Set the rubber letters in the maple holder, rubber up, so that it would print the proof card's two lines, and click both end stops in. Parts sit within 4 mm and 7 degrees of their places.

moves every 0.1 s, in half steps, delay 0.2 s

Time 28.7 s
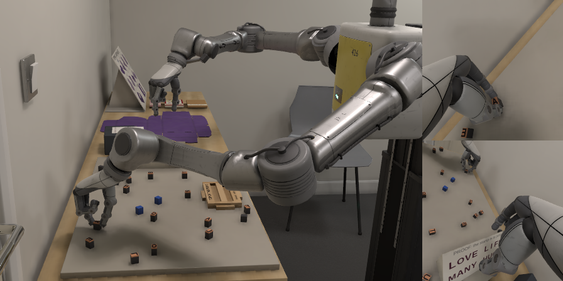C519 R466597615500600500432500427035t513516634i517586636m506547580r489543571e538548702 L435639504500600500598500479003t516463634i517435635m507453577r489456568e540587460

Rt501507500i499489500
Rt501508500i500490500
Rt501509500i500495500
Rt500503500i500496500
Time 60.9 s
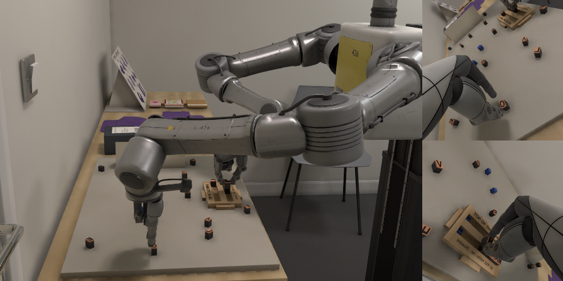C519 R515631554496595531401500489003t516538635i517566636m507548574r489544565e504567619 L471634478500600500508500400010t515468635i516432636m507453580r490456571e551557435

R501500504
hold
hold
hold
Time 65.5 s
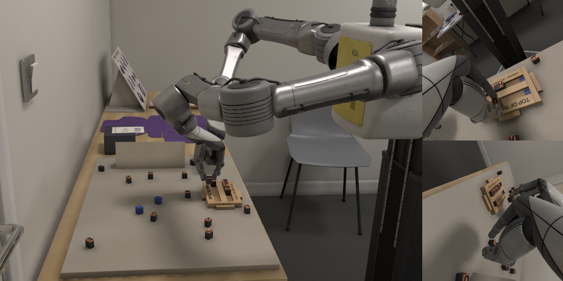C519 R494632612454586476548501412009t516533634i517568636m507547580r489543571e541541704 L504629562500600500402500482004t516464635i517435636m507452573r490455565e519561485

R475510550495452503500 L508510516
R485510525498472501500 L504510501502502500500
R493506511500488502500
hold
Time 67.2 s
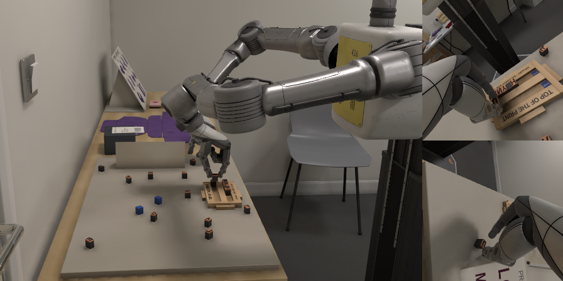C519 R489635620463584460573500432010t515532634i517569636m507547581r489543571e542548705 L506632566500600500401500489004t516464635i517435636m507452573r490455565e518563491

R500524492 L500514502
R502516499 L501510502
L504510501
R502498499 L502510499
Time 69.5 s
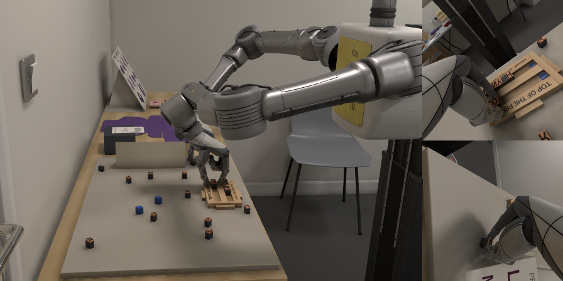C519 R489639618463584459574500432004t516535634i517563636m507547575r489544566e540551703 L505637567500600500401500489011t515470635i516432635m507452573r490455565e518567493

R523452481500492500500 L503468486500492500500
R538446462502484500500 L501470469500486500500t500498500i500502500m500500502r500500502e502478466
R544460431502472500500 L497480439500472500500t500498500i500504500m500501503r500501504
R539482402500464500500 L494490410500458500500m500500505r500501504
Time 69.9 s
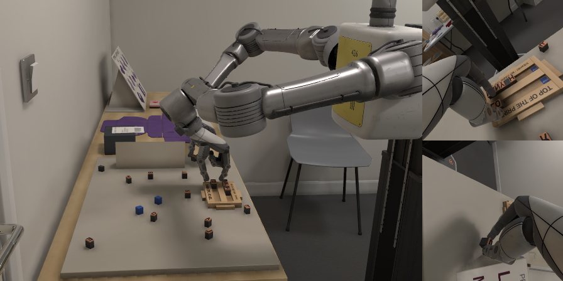C519 R492633616465584458576500435004t516535635i517563636m507547574r489545566e540546704 L505632565500600500401500485014t515469635i516427636m507453573r490455565e518563489

R536496387500458500500 L491500387500446500500m500501504r500501503
R535498385500458500500 L491500380500442500500m499500502r500500502e557492372
R539498386500458500500 L491500378500440500500m499500502e566486376
R539498386500458500500 L493498381500440500500e572486386
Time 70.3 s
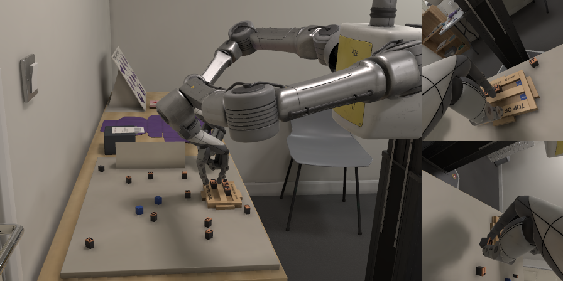C519 R500629597476584451590501457004t516535635i517563636m507547574r489545566e527549692 L503631546500600500410500456010t515468635i516430636m507454578r490457570e527562465

R539498386500458500500 L494502383500442500500e577490396
R537498385500458498500 L494508391500448500500e570492416
R536498389500460498500 L495512419502462500500e553494443
R532498397500462500500 L498512450502476500500
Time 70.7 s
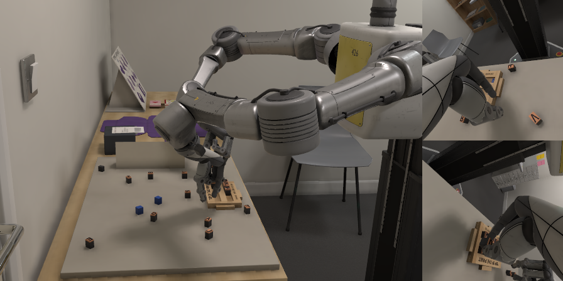C519 R508629573492584446599500485004t516535635i517563636m507547574r489545566e512553671 L501631522500600500436500423010t515468635i516431636m506454580r490456571e543559443

R525502424498472501500 L499508479500488500500
R518506451498482501500
R509508480500492500500
R505510495500496500500 L503496505
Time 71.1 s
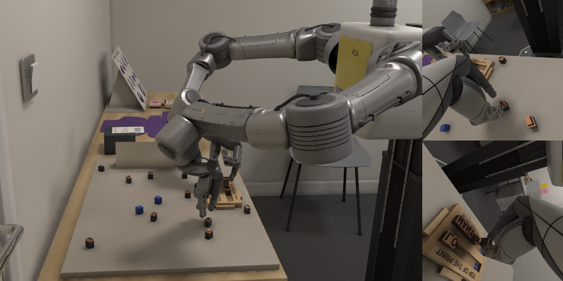C519 R515630553505584445600500510004t516535635i517563636m507547574r489545566e505555652 L501634512500600501449500414010t515468635i516431636m506454580r490456571e548558438

hold
L502498500
hold
hold
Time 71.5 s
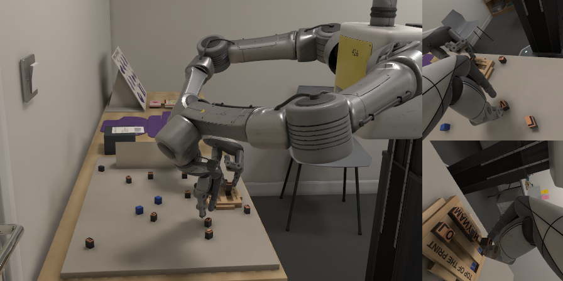C519 R515632552507584446599500512004t516535635i517563636m507547574r489545566e504557650 L501633513500600500449500414010t515468635i516431636m506454580r490456571e548558438

hold
hold
R501498502 L503498505
R503498505t502507499i500494499 L502498507i501501500
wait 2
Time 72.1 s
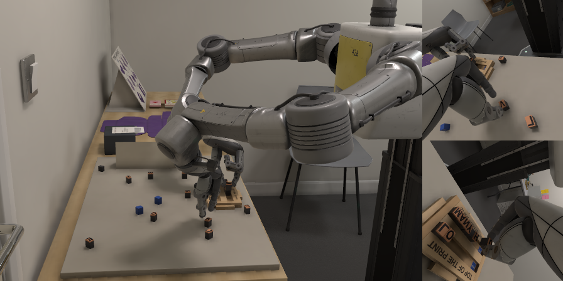C519 R515631552506584446599500512004t516535635i517564636m507547574r489545566e504556650 L501633513500600500449500414010t515468635i516431636m506454580r490456571e547558438

R501500502 Li499500499
hold
R501502502 L504500501t500501500i499498500
R501508504 L507508498500498500500
R500514506 L509516496500496500500
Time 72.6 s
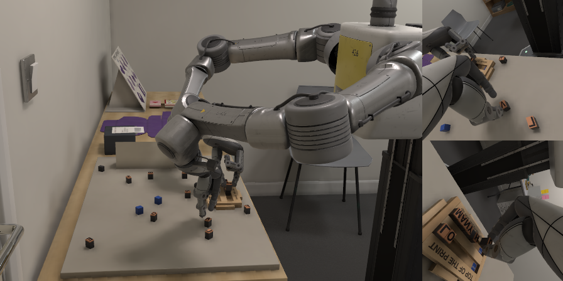C519 R515632553506584446599500512004t516536635i517564637m507547574r489545566e504557650 L501634513500600500449500414010t515468635i516431635m506453580r490456571e547558438

R500514506 L507526498t500501500i500499500
R503512505 L504526499
R501512502 L502516500
R501512502
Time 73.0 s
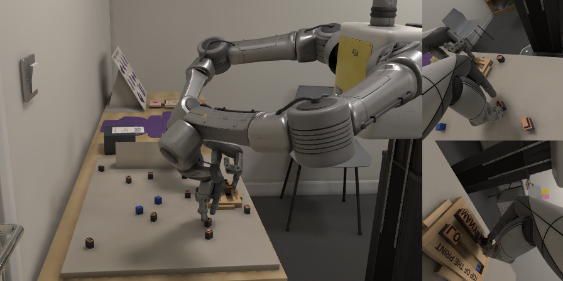C519 R515635554507584446599500512004t516536635i517564637m507547574r489545566e505559651 L502638512500600500451500413011t515469635i517430636m506453580r490456571e548561438

R501510504 L501498502
R501508504e499500496
hold
hold
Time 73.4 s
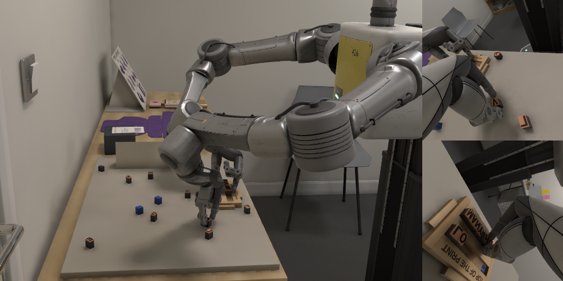C519 R515637554507584446599500512004t516536635i517564637m507547574r489545566e505560650 L502639513500600500451500413012t515469635i517430636m506453580r490456571e548561438

R502502500
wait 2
Rt501504499i500496499 Lt501496500i500503500
Rt500501500i500499500 Lt501493500i500505500
Rt500499500i500501500 Li500505500
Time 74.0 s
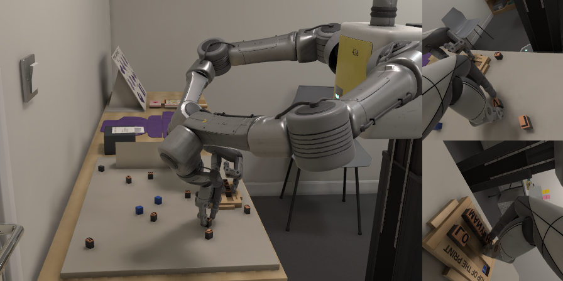C519 R515637554507584446599500512004t516535635i517564637m507547574r489545566e505559650 L502639513500600500451500413009t516467635i517432636m506453580r490456571e548561438

Lt501494500i500506500
Rt500499500i500502500 Lt500498499i500503499
Ri500502500 Lt501495498i501505498m500500498r500500499
Rt499496500i499506500 Lm500500497r500500497
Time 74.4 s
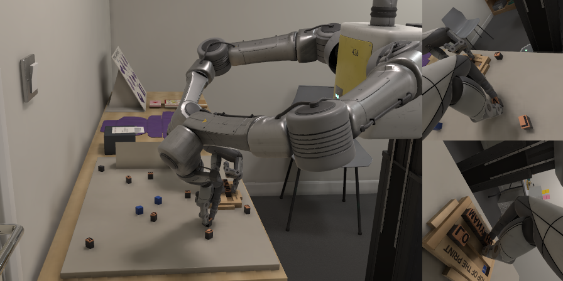C519 R515637554507584446599500512006t516534635i517564636m507547574r489545566e505559650 L502639513500600500451500413004t516464635i517435636m506453580r490456571e548561438

Rt499495499i499508499m500500502r500499502 Lt501493498i501505499m500500496
Ri499508499r500499504 Lt501493499m500500497r500500497
Rt500497499m500500502r500499504 Lm500500497
R501492502t500500499m499500504r500500504
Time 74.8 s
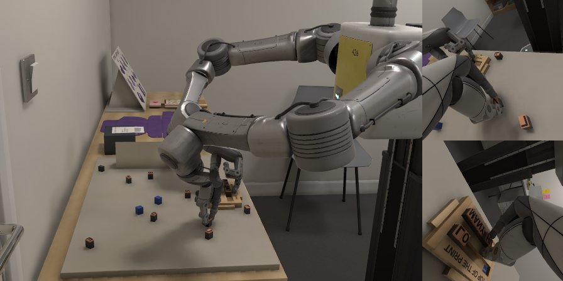C519 R515637554507584446599500512012t515530634i516570635m507547576r489544568e505559650 L502639513500600500451500413003t516463634i517435636m506453576r490456568e548561438

R501476502t500502500i500501500
R498452508500504500500t501506499i501496499m500500501r500500499 Li501506498r500499499
R491424520504514501500m500500497r500500497
R475404543508530500500t500500501i500500501m500500501r500500501 L503492503
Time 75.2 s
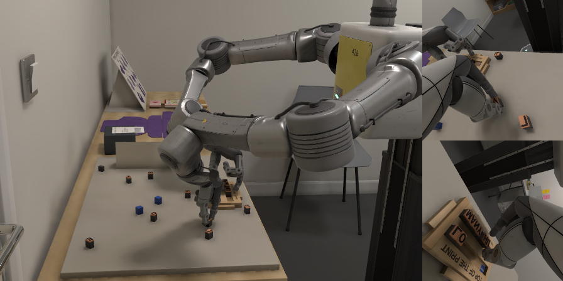C519 R515633554506584446599500511011t516532634i516572635m507547579r489544571e505556651 L502639513500600500451500413003t516463635i517435636m507453574r490456566e548561438

R456396569513550499500i500500501r500500502 L503476503
R442410591515566498500t499497501i499502501 L502460515500506500500
R434436601516574494500t500504499i500496499m500500499r500500499 L505448538500520500500
R431464604516576492500t500501500i500498500m500500501r501500500 L507452570498536500500
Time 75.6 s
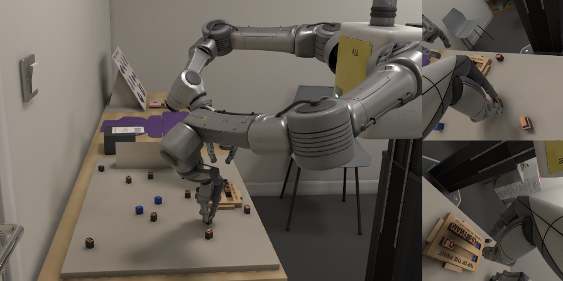C519 R506614567489588454598500478011t515532635i517571635m507547580r489544571e510540669 L502635513500600501449501414003t516463635i517435636m507453574r490455566e548559438

R429486604515576489500t500503499i500497499m500501500 L508472599498552500500e422500584
R427496603515578489500t500498500i500500501m500500501r500500501 L511490620500562500500e408510613
R425498603514578487500 L511496629500568500500e412516629
R425496601512576486500 L514498627500568500500e420516641
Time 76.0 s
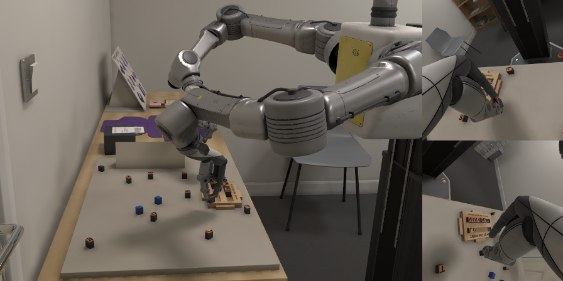C519 R490610589476594474572499430007t516534634i517569635m507547580r490544571e522531685 L503629532500600500424500435003t516463635i517435636m507453574r490455566e534559452

R427498601508576483500e535474531 L515498623500566500500e433512646
R427498601506576483500i500499499e531478526 L514500609500558500500e447508637
R425496603506576483500 L510502583500544502500
R423498600504576483500 L508506549501528502500
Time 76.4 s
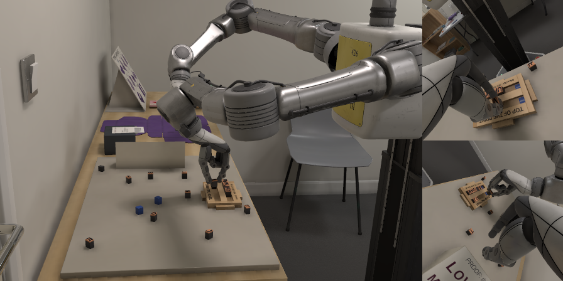C519 R472610614480598495518499402009t516532634i517568635m507547580r489544572e530525693 L506629559501600500402501481003t516463635i517435636m507453574r490455566e520561481

R422496600500578484500 L505508520
R424496599498576483500 L503510503
R428498600496574484500 L503506497500500500500
R437498587495564488500 L502500499
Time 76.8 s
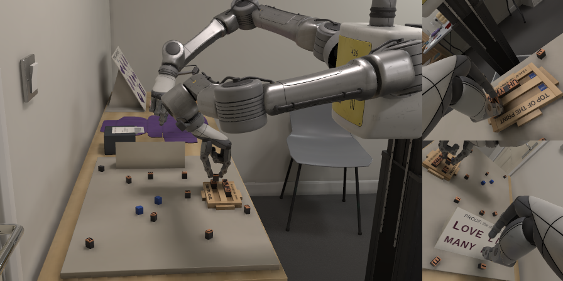C519 R456609635494600502464499407009t516533634i517568635m507547580r489544572e534523696 L506631564500600500401500489003t516463635i517435636m507453574r490455566e518563489

R453498567496548493500
R472498538499528496500
R490498514500512498500
hold
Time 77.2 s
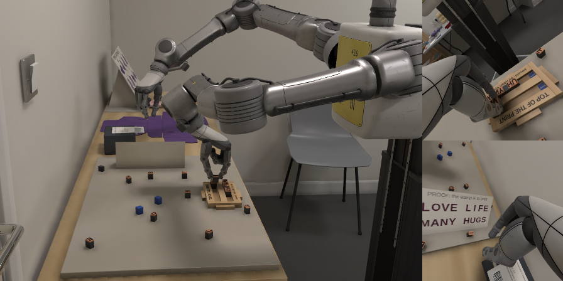C519 R448610648500600500438500422009t516533634i517568635m507547580r489544572e535523697 L506631564500600500401500489003t516463635i517435636m507453574r490455566e518563489

hold
hold
hold
hold
R501496494 L501498496
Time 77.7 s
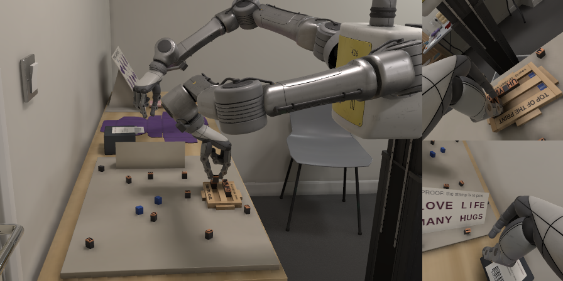C519 R448610648500600500438500422009t516533634i517568635m507547580r489544572e535523697 L506631564500600500401500489003t516463635i517435636m507453574r490455566e518563489

R502496492 L501498494
hold
hold
hold
L500510498501498494500
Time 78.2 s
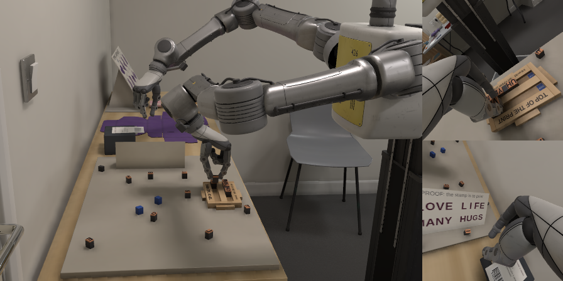C519 R448610647500600500438500422009t516533634i517568635m507547580r489544572e535523697 L506631563500600500401500489003t516463635i517435636m507453574r490455566e518563489

L497518497503496488500
L496520499503498488500
L500514502
L502512500500500500500
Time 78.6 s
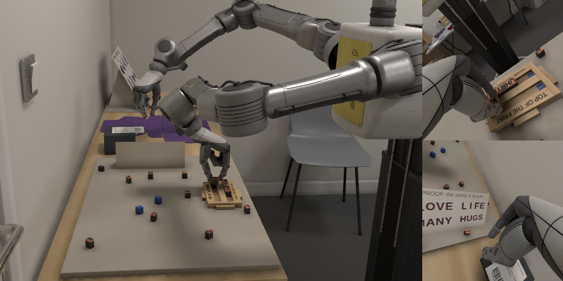C519 R448610647500600500438500422009t516533634i517568635m507547580r489544572e535523697 L505633563505600501401505487003t516463635i517435636m507453574r490455566e518566490

L504510499
L502508499
L502510500
hold
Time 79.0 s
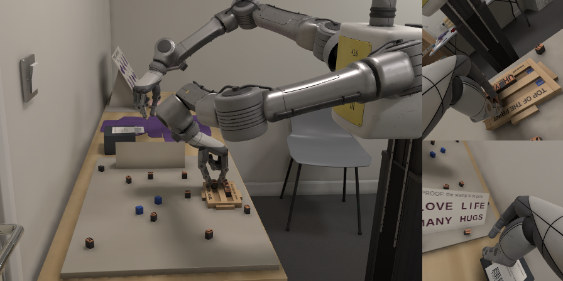C519 R448609647500600500438500422009t516533634i517568635m507547580r489544572e535523697 L505636564506600501401507488003t516463635i517435635m507453574r490455566e519567491

L502502499
hold
L502502499
hold
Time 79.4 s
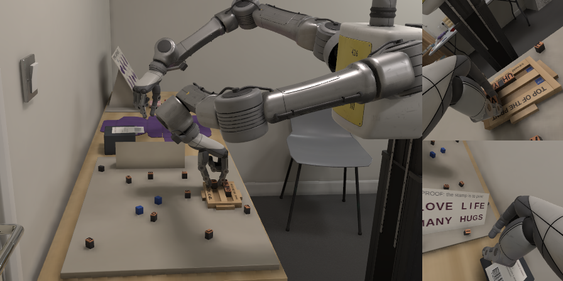C519 R448610647500600500438500422009t516533634i517568635m507547580r489544572e534523697 L505637564506600501401506488003t516463635i517435635m507453574r490455566e519568491

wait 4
Lt502493498i500505499m500500499
hold
hold
Lt502494498
hold
